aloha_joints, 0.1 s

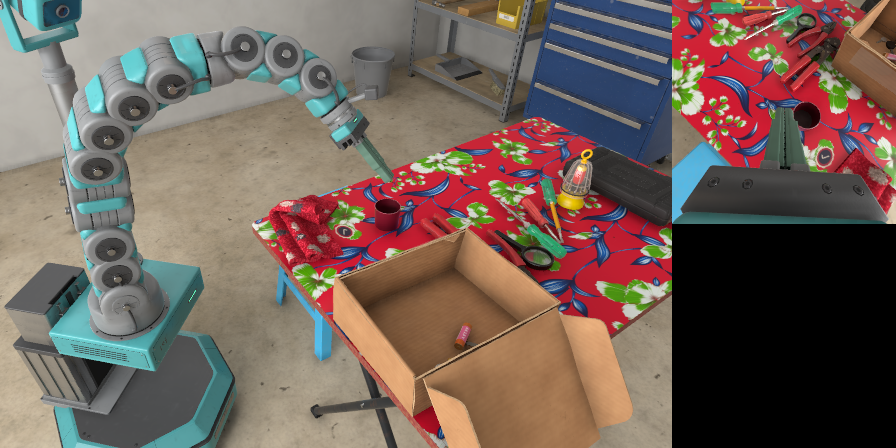R joints -39 3 8 20 -47 22 -129, 626 163 831, 65 -10 -75, -15 -99 0, 0. Torso joints 204. Camera 701 -690 1372, -16 77 -62, 98 20 0
[-0.688, 0.044, 0.136, 0.341, -0.812, 0.379, -2.252, 0.00, 0.204]

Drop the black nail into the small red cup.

[-0.641, 0.023, 0.192, 0.363, -0.858, 0.354, -2.370, 0.00, 0.204]
